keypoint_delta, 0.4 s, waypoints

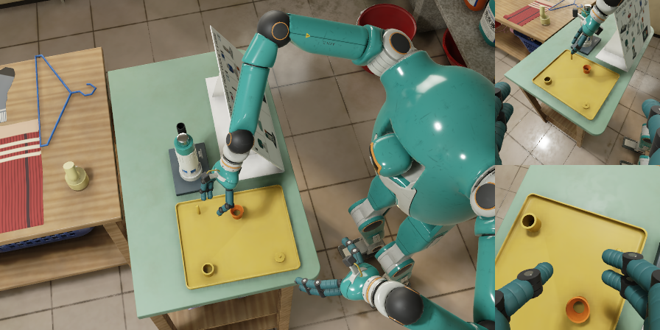R -147 1520 700, -36 85 -38, -58 11 80, 48, tips 0 -33 145, 12 32 147, -12 32 146. L 134 1277 433, -57 59 57, 73 4 69, 126, tips 0 75 145, 12 -74 147, -12 -74 147. Base. Camera 1660, -3 88 48, 100 3 0

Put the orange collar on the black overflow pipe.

R550549494535538566552523567t500500500i500500500m500500500 L500499500500500500500500500 B500500500
